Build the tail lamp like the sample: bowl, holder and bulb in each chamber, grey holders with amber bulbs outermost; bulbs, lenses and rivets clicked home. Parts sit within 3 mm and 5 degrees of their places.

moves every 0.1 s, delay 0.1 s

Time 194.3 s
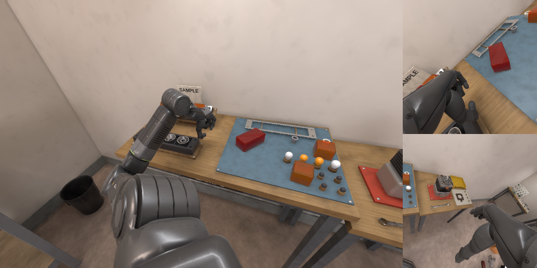C538 R598537249500600500593500537096t515488623i521606624m504606625r487607622l472604602e594520169 L504603383509600499442505419019t516477607i517429607m506457574r491460566l479461560e433601328 E569536

L560498499500500502500
L561498499
L562499500500500501500e525459538
L561500499501500501500e526449537
L560500499501500501500
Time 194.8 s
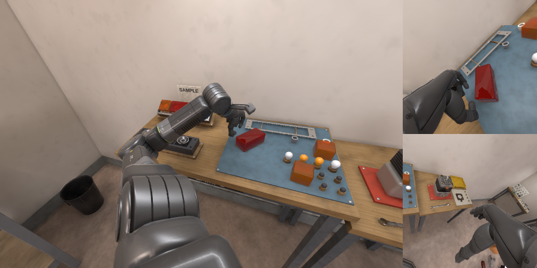C538 R598537249500600500593500537096t515488623i521606624m504606625r487607622l472604602e594520169 L534603383505600500442503419019t516477607i517429607m506457574r491460566l479461560e445582347 E569536

L556500499500500501500
L549499500500500501500
L543499501e543406511
L546500500500500500500e556426503
L555502498500500500500e569447499
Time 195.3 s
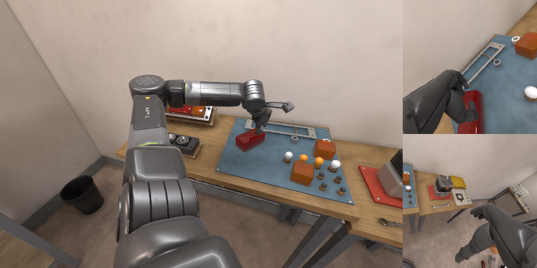C538 R598537249500600500593500537096t515488623i521606624m504606625r487607622l472604602e594520169 L558604384502600500442502419019t516477607i517429607m506457574r491460566l479461560e465540356 E569536

L561503498500500501500e575461494
L563505498e577473489
L557507497e568488488
L546508497500500500500
L529509497
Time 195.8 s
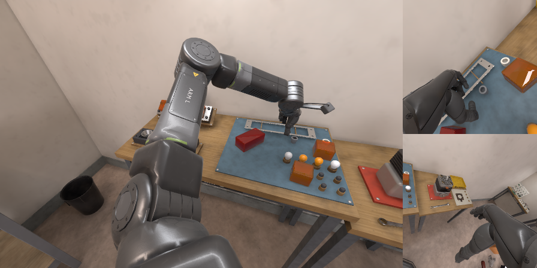C538 R598537249500600500593500537096t515488623i521606624m504606625r487607622l472604602e593520169 L585608384500600500442500419019t516477607i517429607m506457574r491460566l479461560e498528352 E569536

L513509498
L503507499
hold
hold
hold
